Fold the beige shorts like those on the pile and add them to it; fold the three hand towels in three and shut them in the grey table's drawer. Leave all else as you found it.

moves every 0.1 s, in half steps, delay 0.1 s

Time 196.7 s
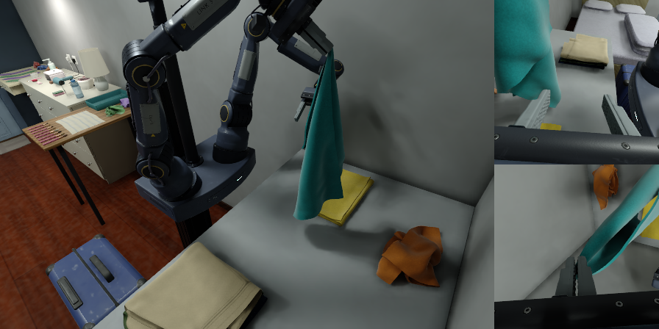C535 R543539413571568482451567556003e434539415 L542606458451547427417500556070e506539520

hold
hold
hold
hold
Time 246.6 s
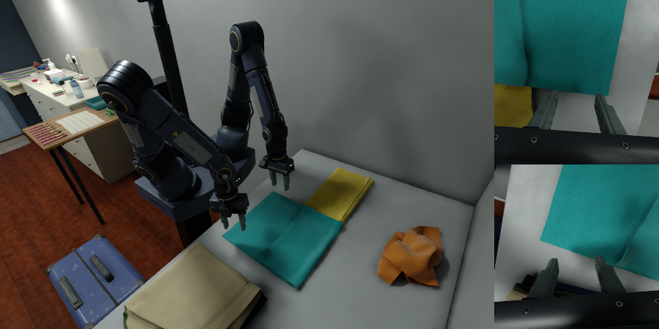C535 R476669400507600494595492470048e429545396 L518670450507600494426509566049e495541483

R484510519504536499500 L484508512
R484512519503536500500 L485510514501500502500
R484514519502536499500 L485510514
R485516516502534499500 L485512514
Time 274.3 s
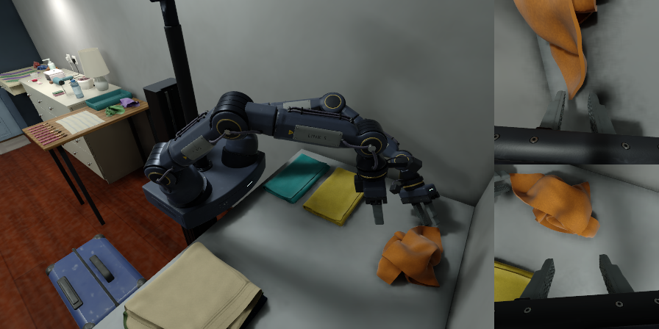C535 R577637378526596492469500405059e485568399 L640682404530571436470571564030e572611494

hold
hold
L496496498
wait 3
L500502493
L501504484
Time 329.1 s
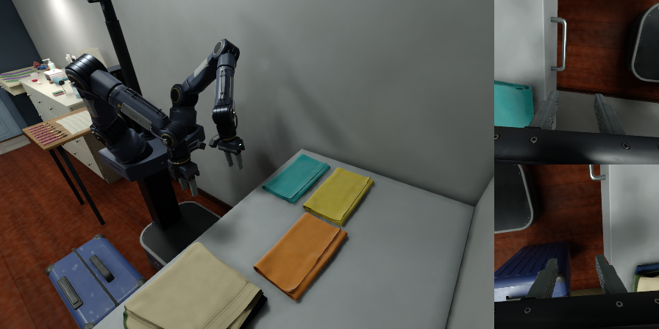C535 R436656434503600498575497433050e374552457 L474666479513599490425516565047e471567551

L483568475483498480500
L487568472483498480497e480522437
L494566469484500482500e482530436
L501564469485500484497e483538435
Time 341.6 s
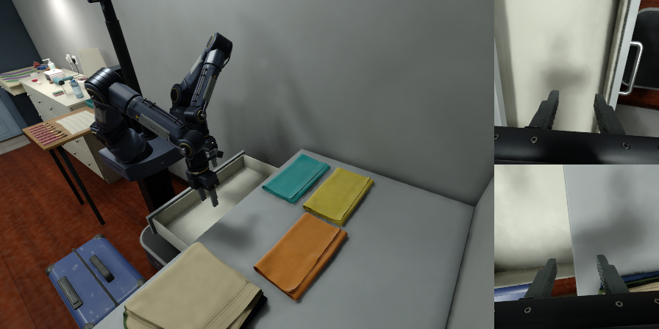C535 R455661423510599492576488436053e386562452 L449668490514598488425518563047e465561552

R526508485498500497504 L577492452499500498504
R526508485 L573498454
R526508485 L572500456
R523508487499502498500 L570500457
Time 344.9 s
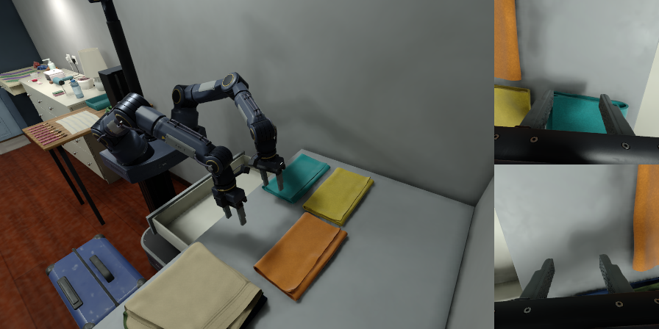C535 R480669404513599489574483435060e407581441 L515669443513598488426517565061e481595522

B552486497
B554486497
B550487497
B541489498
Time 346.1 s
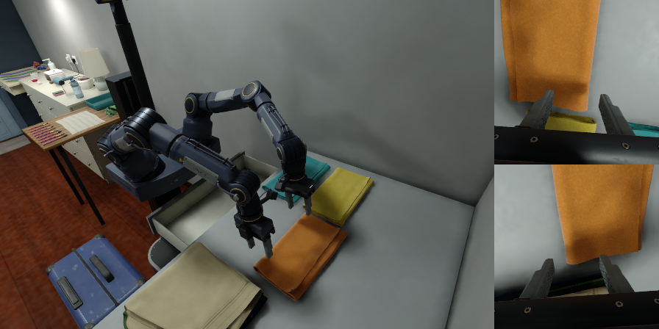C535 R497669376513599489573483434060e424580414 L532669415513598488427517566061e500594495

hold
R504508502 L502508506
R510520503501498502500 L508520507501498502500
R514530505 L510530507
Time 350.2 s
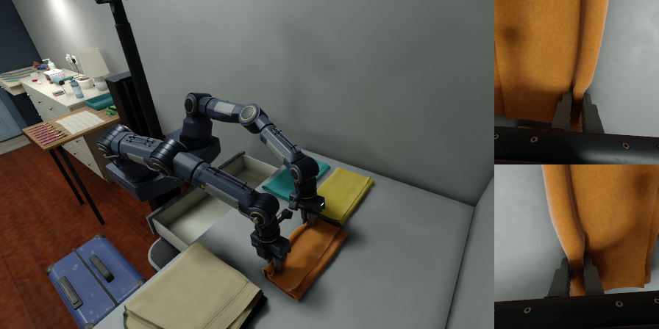C535 R507685373510599492576487436015e435605415 L540685414509599492424513564012e496612486

hold
hold
R495488504 L498488504
R494470505500500500500 L498470504
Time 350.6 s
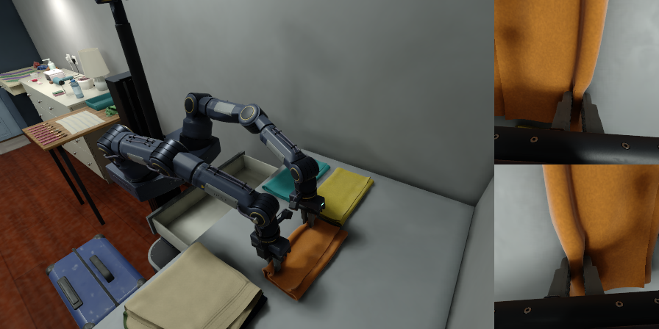C535 R507685373510599492576487436015e434605415 L540685413509599492424512564012e496612486

R494456505 L498458504499500498504
R492448503499500498504 L494450505498500497500
R492446506499500498500 L493444508
R490442507496500498500 L493442508499500498500
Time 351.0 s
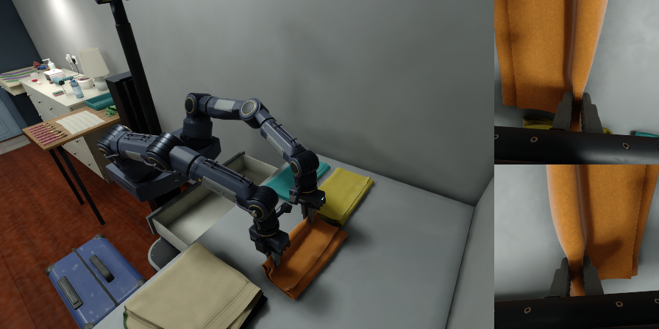C535 R506678374510599492576487436014e433598415 L540678414510599491424514564011e497607488

R487440510 L487440510498500497504
R484438512499500498500 L484438512
R480438517498500497500 L480438517498500497500e509456531
R476442521498498497500 L476444521498500497500
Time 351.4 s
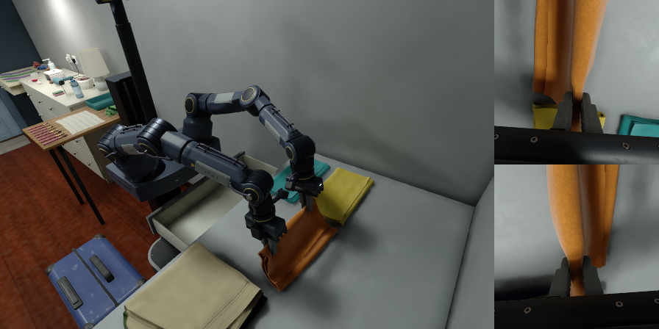C535 R504664376512599490575484436014e427583416 L537664416512599490424516563011e499593494

R469448526 L471448527
R463450533499500498500 L464450535499500498500
R456454541498500497500 L456454541499500498500
R449458549 L451460547496500498500
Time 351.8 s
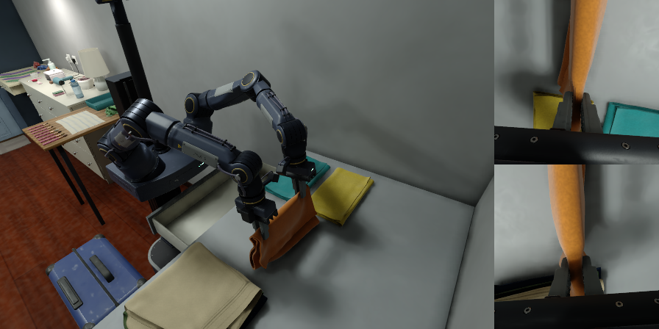C535 R498654380514598488575482437014e421573418 L532654421514598489425518563011e500584502

R447466553499500498500 L447468553
R448476554499500498500 L447474555499500498500
R449484556 L449484556
R451490557 L453490558
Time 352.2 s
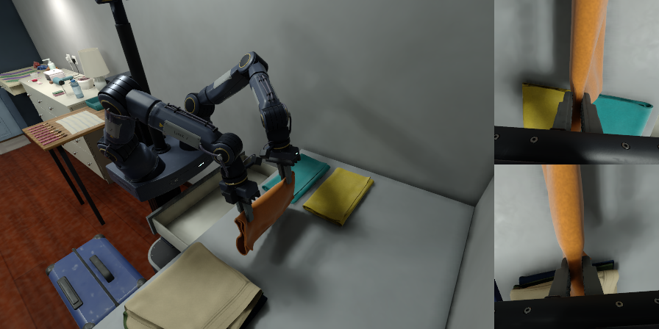C535 R488647391516598487575479437014e410559423 L521647431516598487425521563011e498571514

R455494559 L456494561
R457496563 L455494564e490470553
R458494567 L457494565
R459494569 L461496567
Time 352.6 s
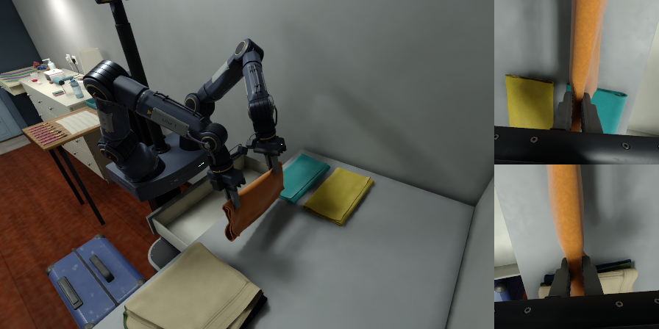C535 R477646406516598487575479437014e400549430 L510646446516598487425521563011e494561529

R461496565 L462496566
R463498563 L463498563
R465500559 L465500559
R465504557 L465504557
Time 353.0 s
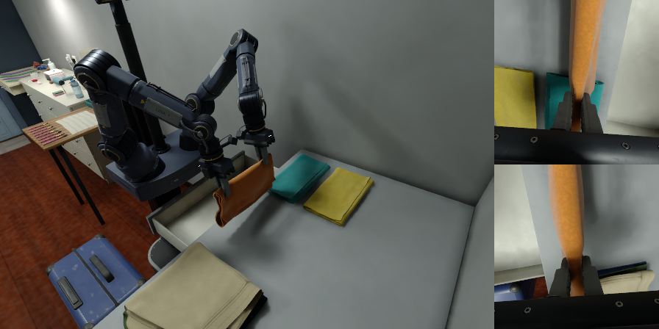C535 R470645418516598487575479437014e395545434 L504645458516598487425521563011e490556537

R467510553 L467508553
R469516551 L469514551
R472520549 L472520549
R474522545 L474524545
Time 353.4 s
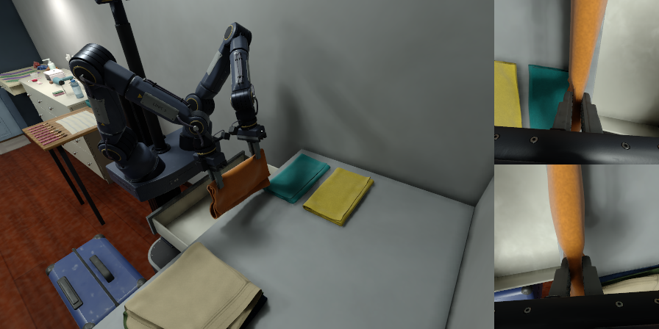C535 R463648429516598487575479437014e391542438 L497647469516598487425521563011e485551545

R474524542 L476526541
R476526541 L477526540
R479524538 L479524538
R483522533 L481522534
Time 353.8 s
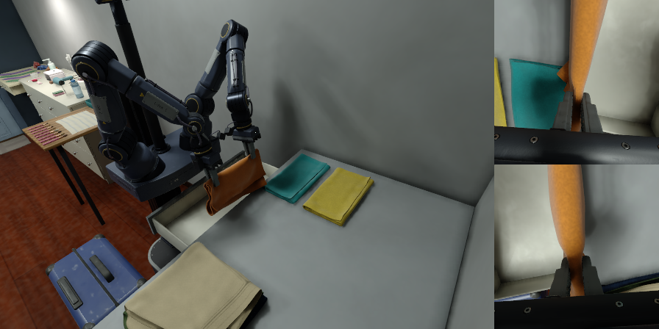C535 R458653438516598487575479437014e392541441 L492653478516598487425521563011e481549549

R489514518 L488512521
hold
hold
R497498500
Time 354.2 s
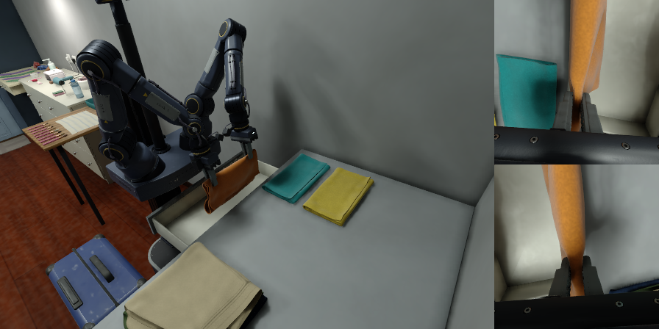C535 R456656442516598487575479437014e394541443 L490656483516598487425520563011e480548550

hold
hold
hold
L499500498
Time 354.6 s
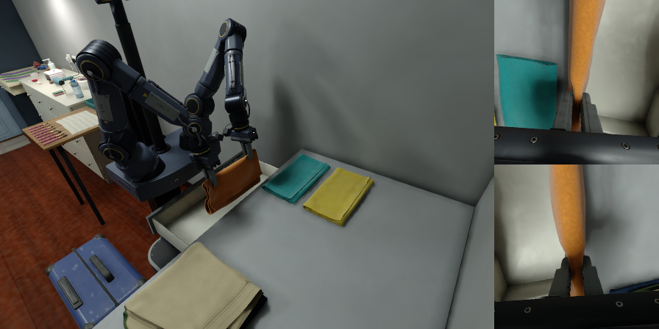C535 R456656442516598487575480437014e394541443 L490656483516598487425520563011e480548550

hold
hold
R496498501
hold
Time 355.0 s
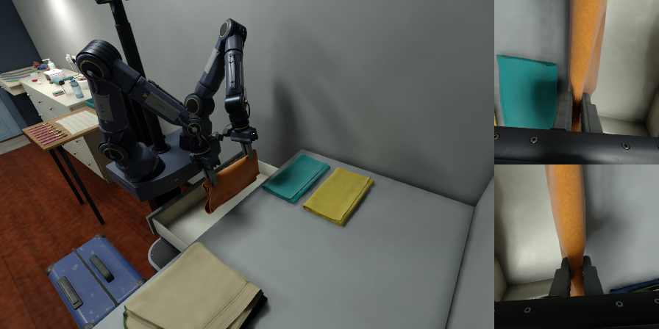C535 R456656442516598487575480437014e394541443 L490656482516598487425520563011e480548550

hold
hold
hold
hold
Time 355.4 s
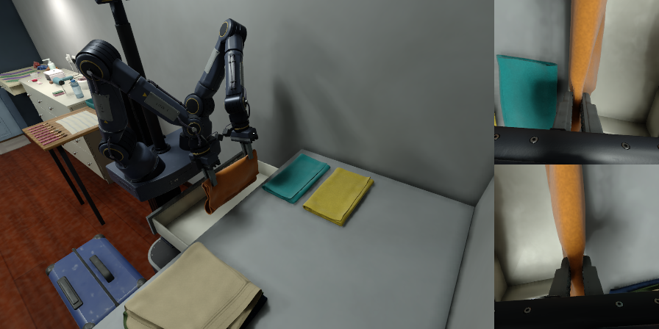C535 R456656442516598487575480437014e393541443 L490656482516598487425520563011e480548550

hold
hold
hold
hold
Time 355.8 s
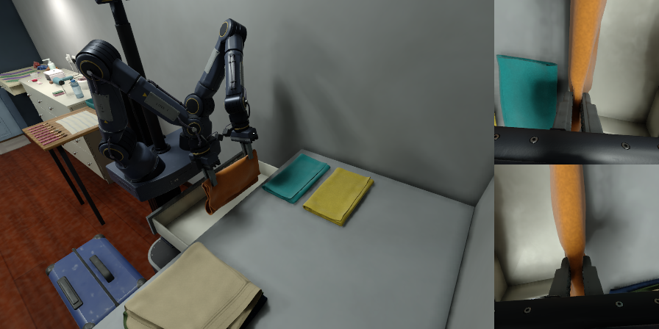C535 R456656442516598487575480437014e393541443 L490656482516598487425520563011e480548550

hold
hold
hold
hold
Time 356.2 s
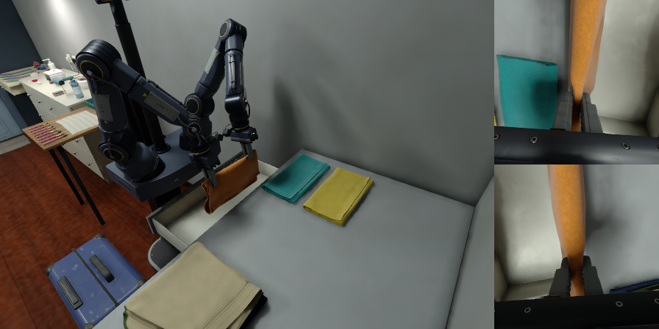C535 R456656442516598487575480437014e393541443 L490656482516598487425520563011e480548550

hold
hold
hold
hold
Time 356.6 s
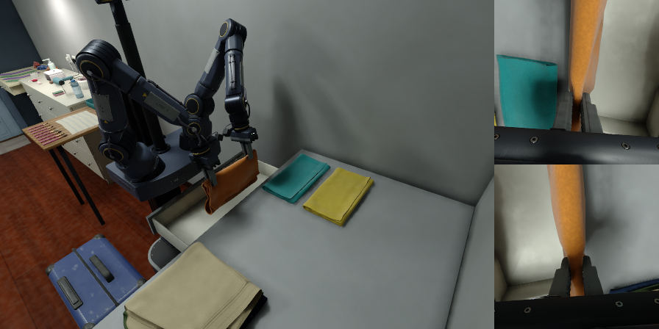C535 R456656442516598487575480437014e393541443 L490656482516598487425520563011e480548550

hold
hold
hold
hold
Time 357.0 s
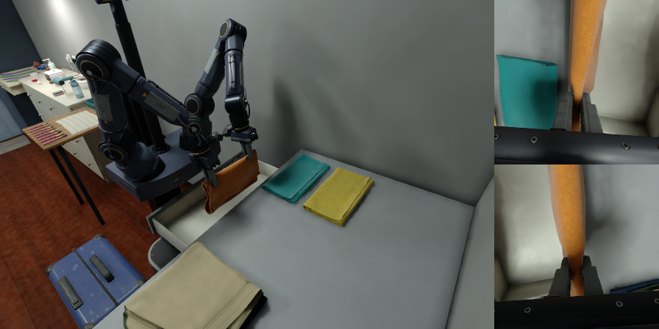C535 R456656442516598487575480437014e393541443 L490656482516598487425520563011e480548550

hold
hold
hold
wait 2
R497510502 L497506502
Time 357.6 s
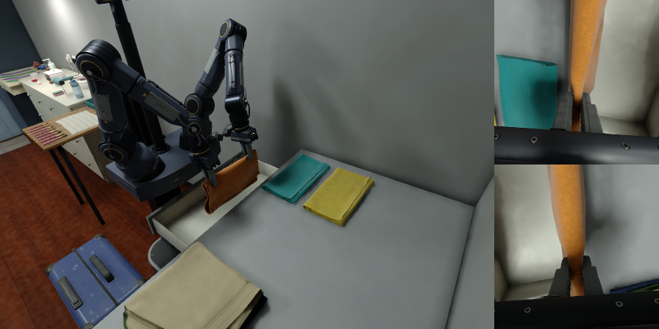C535 R456656442516598487575480437014e393541443 L490656482516598487425520563011e480548550

R495522504 L497516502
R495530504501500502500 L497522502501500502500e522514489
R495530504 L496524501
R496532501501500502500 L496524501
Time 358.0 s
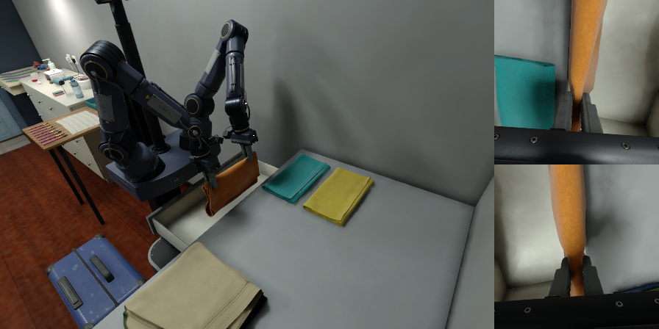C535 R455660443515598487575480437014e397542443 L489659483515598487425520563011e483550548

R496534501 L496526501501500502500
R496538501501500502500 L497530502
R497540502 L498532501501500502500
R498542501502500503500 L498534501502500503500
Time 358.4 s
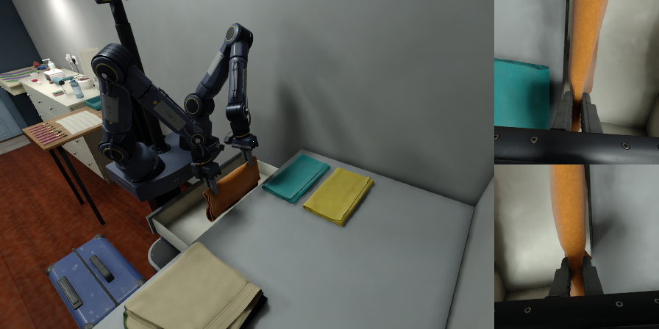C535 R455669443514598488575482437014e406546444 L489666483514598488425518563011e488554544

R502544499504500505500 L500536500502500503500
R504548495505500504500 L502540496502500503500
R505550494505500504500 L505542494505500504500
R505546494504500505500 L505540496505500504500
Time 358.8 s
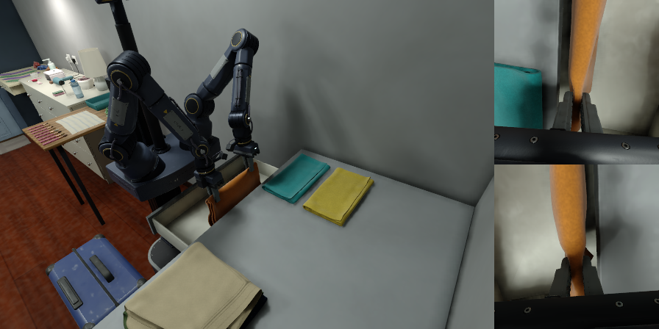C535 R455678443511599491576485436014e413550443 L490674482511599490424515564011e492557540

R503538498504500505500 L500536500504500505500
R489526508504500505500 L487524510504500505500
R474518519504500505500 L473518523504500505500
R465514527504500505500 L461514532504500505500e506506498
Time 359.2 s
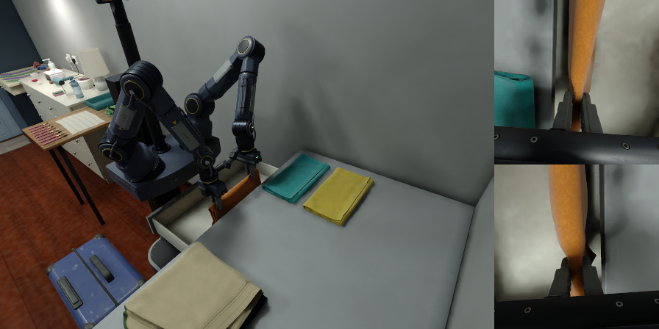C535 R455687443507600494576491436013e420557441 L489682483507600494424509564010e497563535

R465514529504500505500 L458518534504500505500e508508497
R466518528504500505500 L461522532504500505500
R468522524505500504500 L465526529505500504500
R471526522505500504500 L467528525505500504500
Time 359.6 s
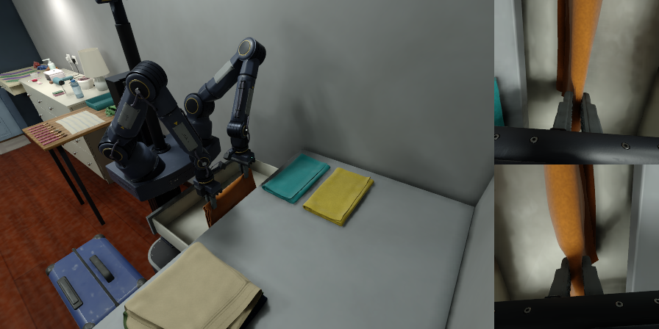C535 R449690448504600496576495436013e423557443 L482686489504600496424506564010e498564534

R473528521504500505500 L468532524504500505500
R474530519502500503500 L471534522502500503500
R477530520502500503500 L474536522502500503504
R478530517504500505500 L474536519504500505500
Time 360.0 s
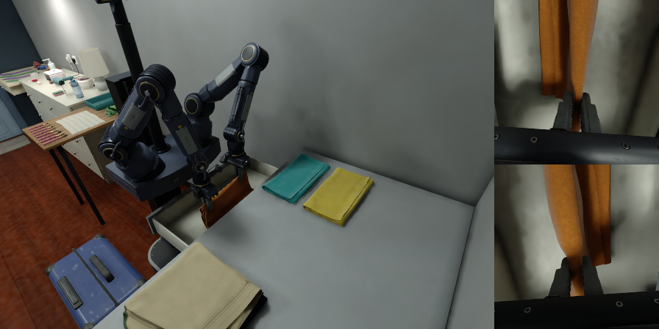C535 R443696453501600499576498435013e428561447 L476693494501600499424502564010e501569529

R479530516504500505500 L477536520504500505500
R481530514504500505504 L478534517504500502500
R482530513504500505500 L479532516504500502500
R484528512505500504500 L481532514504500505500
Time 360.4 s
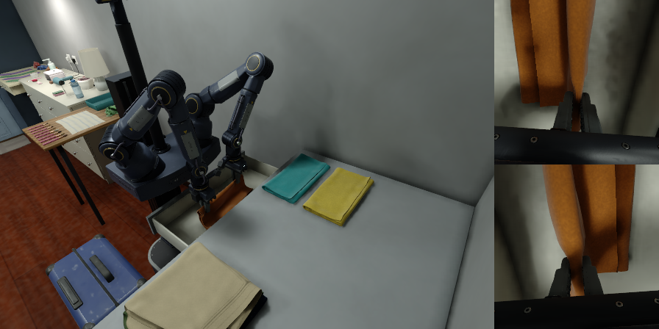C535 R439703456498600501576502435013e434567450 L471701498498600502424498565010e505577524

R486524511505500504500 L484532512504500505504
R486522511504500505500 L484530512504500505500
R487522510504500505500 L487526512504500505500
R489520508504500505500 L488524511504500505500
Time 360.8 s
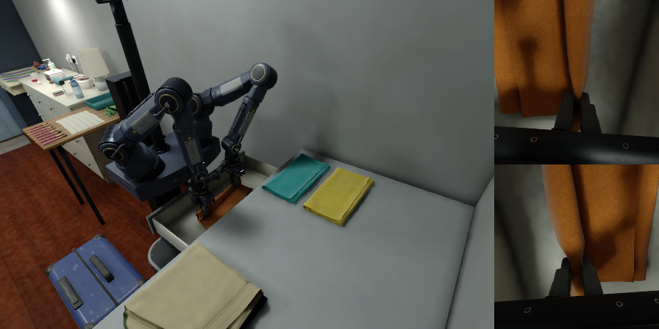C535 R436709459494600505576508435013e438574449 L467708501494600505424493564008e509587521

R490518507 L489524508505500504500
R492510503501500502500 L492514503
hold
L497504502500500500500
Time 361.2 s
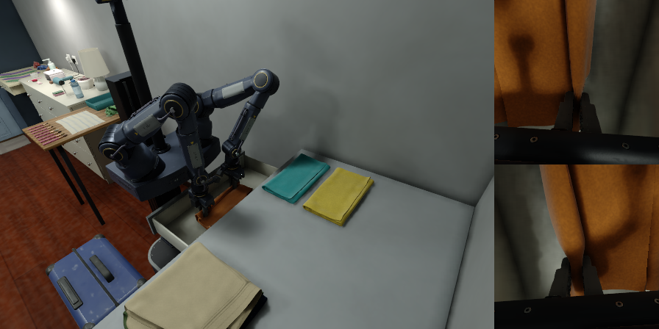C535 R435712460492600506576510436013e440576449 L466712502492599507424490564008e510590519

hold
hold
R497500502500500500513 L495502504500500500518
R495500504500500500529 L494502505500500500534
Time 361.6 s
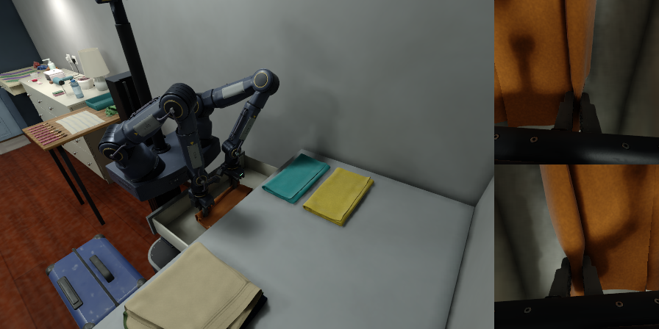C535 R435712460492599506576510436013e440576448 L466712502492600506424490564008e510590520

R491500504 L492504506
R488500507500500500536 L492502506501500502540
R487498510 L490498507501500502527
R486494511500500500509 L489492508500500500514
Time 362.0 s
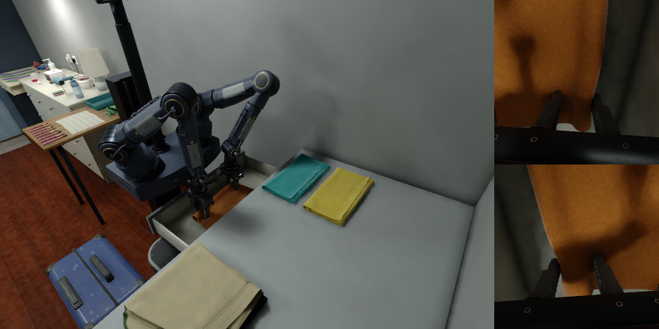C535 R433712461492599506576510436057e440576451 L464712504492599506424489564053e511591520

R489482508 L492482506499500498500
R492468506498498497500 L497468502498500497500
R498452501495498494500 L504452495494500492500
R503440498493500490500 L508440491493500490500
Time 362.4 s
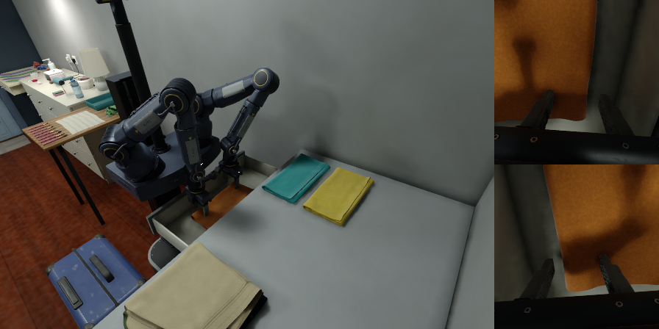C535 R432707463494600505577508436060e437569455 L464707504493600505424492564060e509585522

R510432490490502487500 L516432485490500487500
R513436488489500486500 L518434481489500486500
R508460491 L512460489
hold
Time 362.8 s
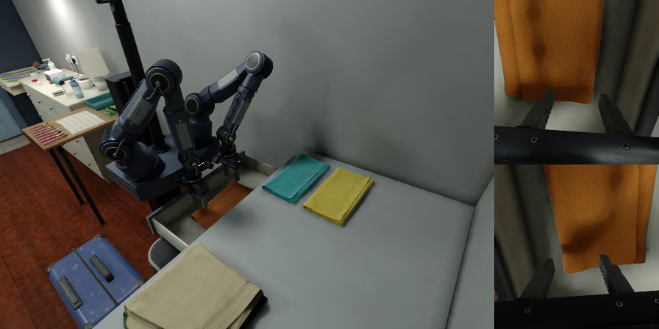C535 R434695461502600499576498436060e428559461 L467695502502600499423502564060e503573527

hold
hold
R506472501498500497500 L506472498499500498500
R517444500 L516444495498500497500
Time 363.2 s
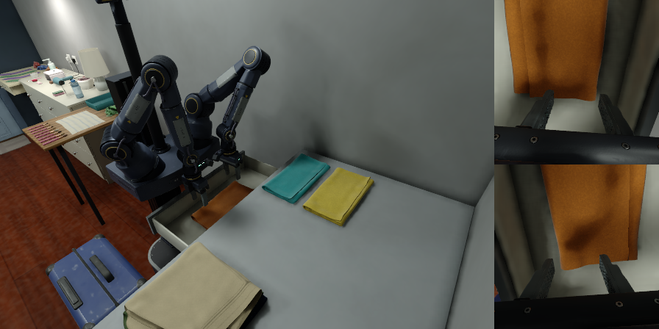C535 R434694460502600498577497436060e427557460 L468694501502600498423503564060e502571528

R526428498496500495500 L524428492496500495500
R531430494 L530430487496500495500
R540440493498502497500 L538440484496502495500
R546450488496502495500 L547450479496502495500
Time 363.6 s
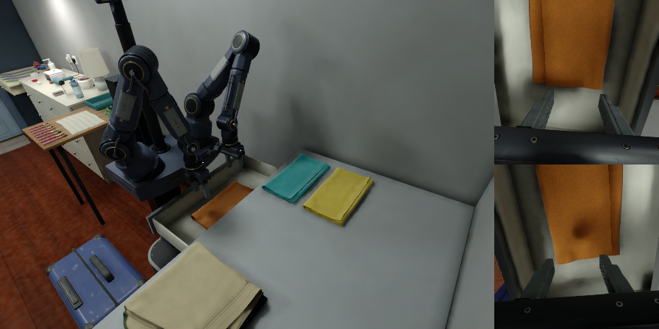C535 R441679460505600496576493436060e411546452 L474679499506600495424508564060e489554541

R554464485495504496500 L553464475498504497500
R560472480496506498500 L560472470499506498500e503504528
R568478474499506498500 L569476462499506498500e514514519
R573482470498506497500 L574480459498506497500
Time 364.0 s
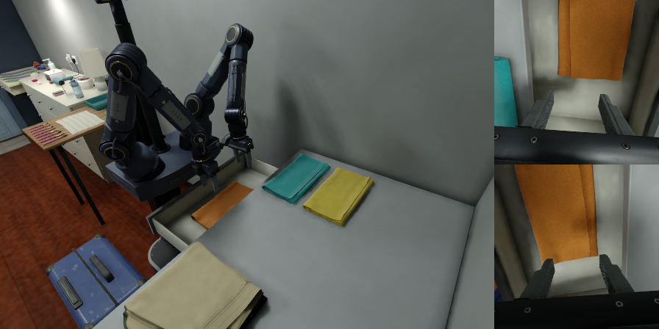C535 R451672457507599493574490434060e409546449 L484672494508600494426510566060e487553546

R573484467498506497500 L577484456498506497500
R575486466498506497500 L579486455498506497500
R577490462498506497500 L581490451498506497500
R572492463499506498500 L578492451498506497500
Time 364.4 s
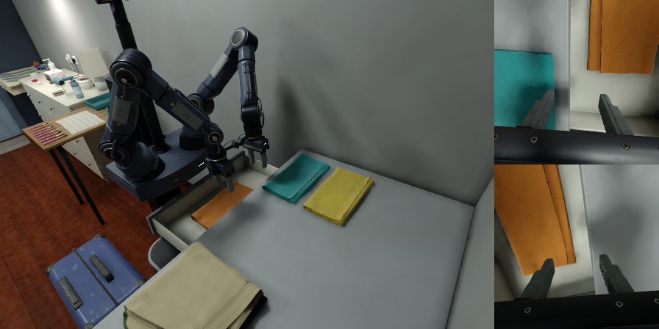C535 R468668450508599491571488431060e413550446 L501668485509599492429512569060e492557547

R568494464499504498500 L572494453
R559496468498504497500 L560496460499504498500
R533498480 L535498476
R508498494 L510498493
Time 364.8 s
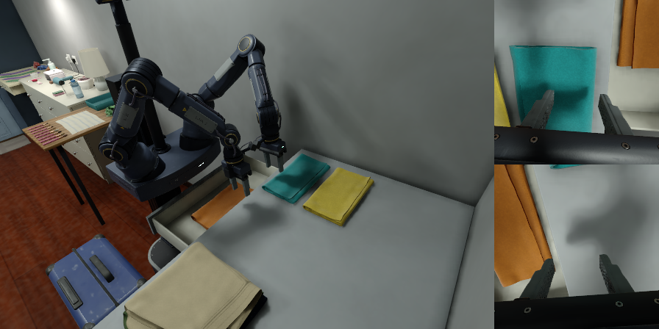C535 R483667442509599490568487428060e420556443 L517668475509599491431513572060e498564543

L498496501499500498500
hold
L497500500
Le492490486
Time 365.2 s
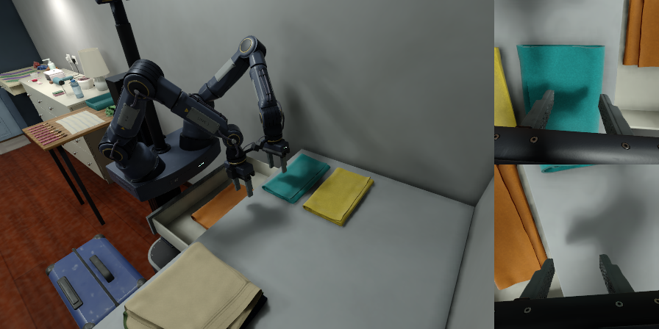C535 R484667441510599490568486428060e420556443 L519667474509599490432514572060e499564542

Le478476471
R497500500 Le471470465
Le468472464
Le469474463
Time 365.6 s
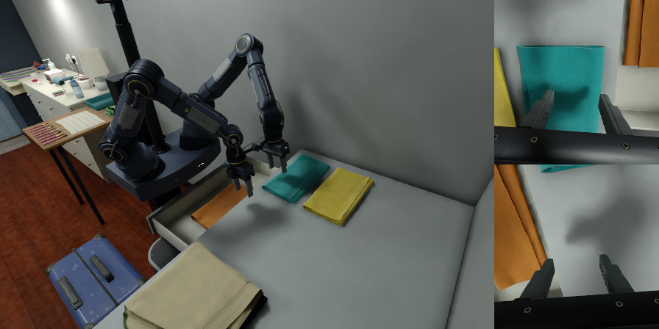C535 R484667441510599490568486428060e421556443 L518668474509599490432514572060e495560538

Le471478465
Le471480465
Le471484465
Le471484462
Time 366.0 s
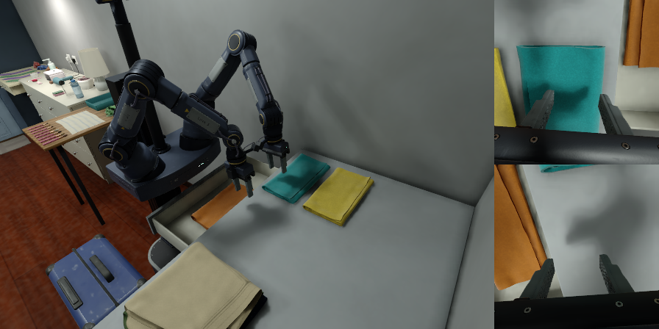C535 R484667441510599490568486428060e421556443 L519668474509599490432514572060e487554529

Le472486463
Le472490463
Le478494471
hold
